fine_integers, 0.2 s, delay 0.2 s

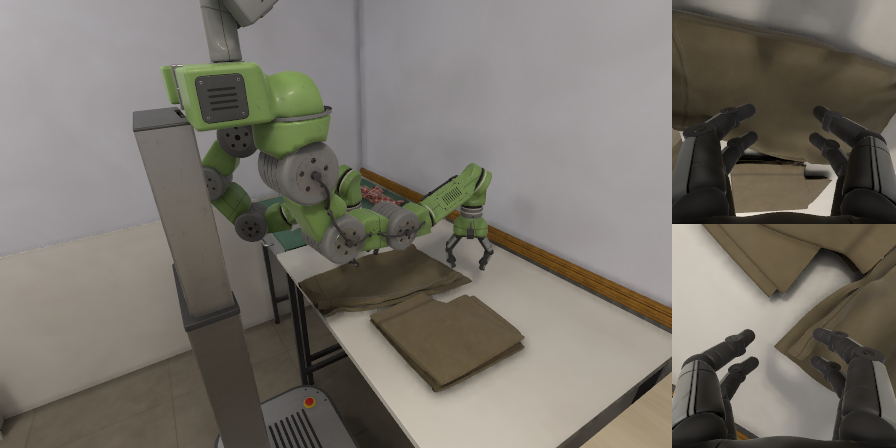R 605 -150 94, -4 -9 -100, -70 72 -4, 64, tips 18 -40 147, 18 40 147, -18 40 147, -18 -40 147. L 356 47 99, 13 -10 -99, 98 18 11, 63, tips 18 40 147, 18 -40 147, -18 -40 147, -18 40 147. Base. Camera -130 -769 684, 40 80 -44, 88 -47 -6
60521,-15001,9358,11509,-28449,1035,6384,1839,-3978,14668,1842,4006,14683,-1842,3991,14667,-1842,-3991,14676,35623,4722,9936,19183,22766,67,6341,1836,3979,14659,1842,-3963,14668,-1842,-3991,14664,-1842,3981,14675,0,0,0

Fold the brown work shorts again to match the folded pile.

60808,-13353,8578,15070,-26722,210,6432,1839,-4003,14670,1842,4042,14685,-1842,4025,14670,-1842,-4025,14678,43891,7491,9819,20198,22518,543,6340,1836,4000,14661,1842,-3952,14669,-1842,-4023,14667,-1842,4013,14677,-18,-5,2
